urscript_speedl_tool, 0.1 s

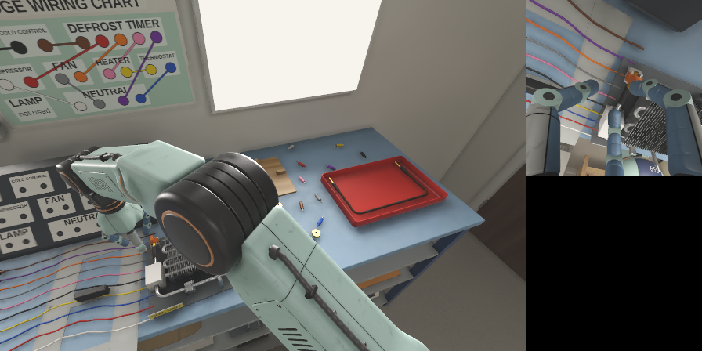R -337 553 332, -1 100 0, 98 1 21, 43, tips 0 -30 147, 25 16 147, -24 14 146. Base. Camera 633, 0 69 72, 100 0 0

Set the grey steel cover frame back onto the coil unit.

speedl(in_tool([-0.071, -0.201, -0.003, 0.01, -0.01, -2.10]), a=5)
rq_move(172)
set_thumb([0.000, 0.000, 0.000])
set_index([0.000, 0.000, 0.000])
set_middle([0.000, 0.000, 0.000])
set_base([0.000, 0.000, 0.00])
